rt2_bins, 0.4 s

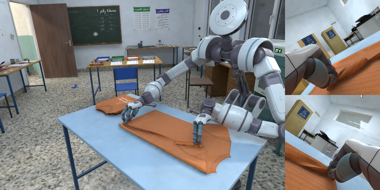R 852 -185 37, 61 15 -78, 75 20 63, 0, tips 21 48 154, 30 64 155, 5 59 152. L 615 259 42, 43 35 -83, -68 -48 -56, 0, tips 20 -48 153, 30 -62 155, 6 -60 154. Base. Camera 1302 953 666, -43 -84 -34, -88 47 -4

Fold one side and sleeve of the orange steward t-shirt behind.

0 128 128 126 128 127 129 255 128 128 128 128 128 128 128 128 128 128 128 123 127 125 127 254 128 128 128 128 128 128 128 128 128 128 128 128
